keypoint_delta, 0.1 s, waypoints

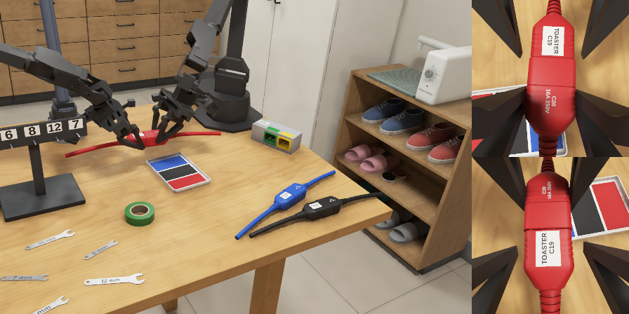R -194 544 984, 53 82 23, 45 -4 -89, 60. L -145 540 1008, -41 88 -26, -42 7 90, 37. Camera 619, 4 50 87, 100 -8 0

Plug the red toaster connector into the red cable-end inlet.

R498502500500500500500500500 L500500501502499493499500503
